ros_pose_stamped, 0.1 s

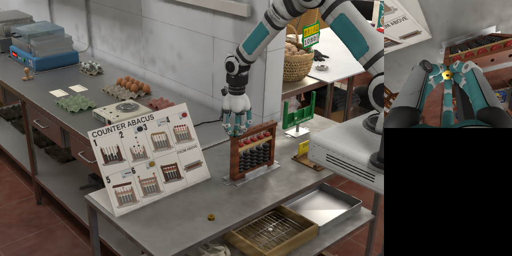R 619 61 208, 0 0 -100, -94 -35 0, 21, tips 0 -19 146, 17 -6 146, 11 14 146, -11 15 146, -18 -5 146. Base. Camera -635 1212 987, 73 -55 -41, -61 -79 0
pose: {position: {x: 0.6191, y: 0.0615, z: 0.2078}, orientation: {x: -0.823, y: 0.568, z: -0.002, w: 0.001}}
gripper: {position: 0.0208}
thumb: {thumb_x: 0.0000, thumb_y: -0.0190, thumb_z: 0.1461}
index: {index_x: 0.0172, index_y: -0.0063, index_z: 0.1462}
middle: {middle_x: 0.0105, middle_y: 0.0139, middle_z: 0.1459}
ring: {ring_x: -0.0108, ring_y: 0.0153, ring_z: 0.1464}
little: {little_x: -0.0181, little_y: -0.0053, little_z: 0.1459}
base: {forward: 0.0000, left: 0.0000, turn_left: 0.000}

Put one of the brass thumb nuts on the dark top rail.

pose: {position: {x: 0.6193, y: 0.0616, z: 0.2068}, orientation: {x: -0.803, y: 0.596, z: -0.002, w: 0.000}}
gripper: {position: 0.0212}
thumb: {thumb_x: 0.0000, thumb_y: -0.0186, thumb_z: 0.1458}
index: {index_x: 0.0171, index_y: -0.0054, index_z: 0.1456}
middle: {middle_x: 0.0105, middle_y: 0.0148, middle_z: 0.1459}
ring: {ring_x: -0.0104, ring_y: 0.0148, ring_z: 0.1459}
little: {little_x: -0.0174, little_y: -0.0046, little_z: 0.1454}
base: {forward: 0.0001, left: 0.0000, turn_left: 0.000}
